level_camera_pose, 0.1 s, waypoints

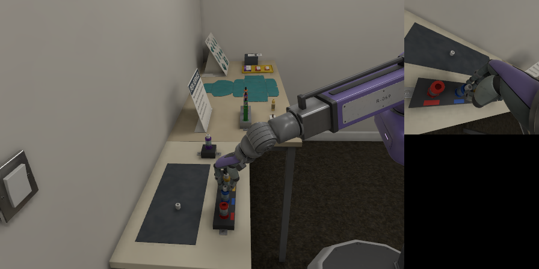R 41 595 787, 0 100 0, -80 0 60, 11, tips 15 35 121, 23 63 123, 6 59 122, -7 29 64, -17 31 57. Base. Camera 671, -3 46 89, 100 6 0
R510649447500600500420500560011t500500500i500500500m500500500r500500500l500500500 B500500500

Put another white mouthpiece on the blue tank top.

R510648447500600500420500560018t500495500i500504500m500506500r500500501
